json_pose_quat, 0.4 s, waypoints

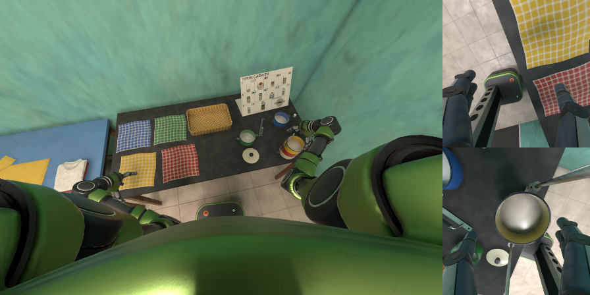R 494 -531 188, 0 0 -100, -88 -47 0, 126, tips 0 -75 145, 12 74 147, -12 74 146. L 298 471 204, 0 0 -100, 94 -35 0, 126, tips 0 75 145, 12 -74 147, -12 -74 147. Base. Camera 94 -7 1002, 43 -5 -90, -11 -99 0
{"right": {"position": [0.494, -0.531, 0.188], "rotation": [0.001, 0.858, -0.514, -0.002], "gripper": 0.126, "thumb": [0.000, -0.075, 0.145], "index": [0.012, 0.074, 0.147], "middle": [-0.012, 0.074, 0.146]}, "left": {"position": [0.298, 0.471, 0.204], "rotation": [0.000, 0.820, 0.572, 0.000], "gripper": 0.126, "thumb": [0.000, 0.075, 0.145], "index": [0.012, -0.074, 0.147], "middle": [-0.012, -0.074, 0.147]}, "base": [0.000, 0.000, 0.000]}

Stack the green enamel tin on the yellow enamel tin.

{"right": {"position": [0.509, -0.519, 0.202], "rotation": [0.000, 0.822, -0.569, -0.001]}}
